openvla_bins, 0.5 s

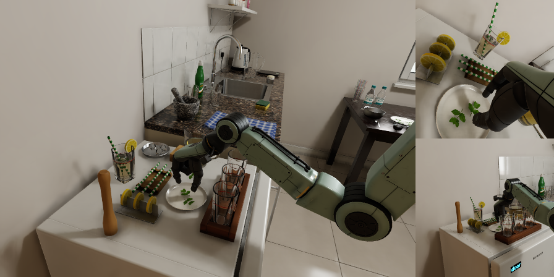R -68 141 775, -9 88 46, -82 -33 47, 25, tips 19 26 150, 20 88 152, 8 52 90, -13 48 79. Camera 527, 9 -89 -45

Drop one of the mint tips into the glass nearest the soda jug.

128 128 128 128 128 128 182 128 107 125 129 146 124 128 128 128 128 128 128
